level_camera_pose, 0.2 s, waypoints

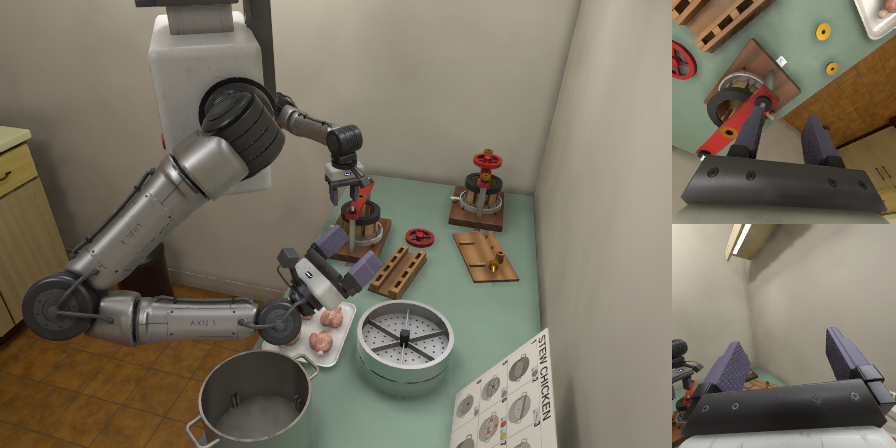R 31 500 698, 73 -49 48, 51 -9 -86, 94. L 23 708 1237, 0 100 0, -94 0 -34, 48. Base. Camera 1757, 0 54 84, 100 0 0
R508625425573451548551491414094 L506677559500600500406500466048 B500500500

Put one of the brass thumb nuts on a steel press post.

R508625424 L496685553500600500412500453048
